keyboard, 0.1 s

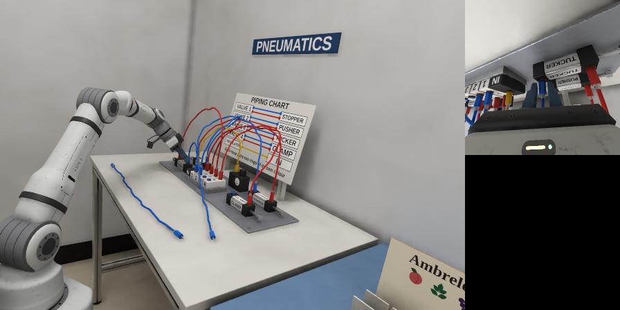R -165 352 1278, 64 75 15, -22 -1 97, 20. Base. Camera 1240, 3 24 97, 99 -11 0

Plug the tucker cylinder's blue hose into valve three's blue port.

> a4 r3 s1 z8
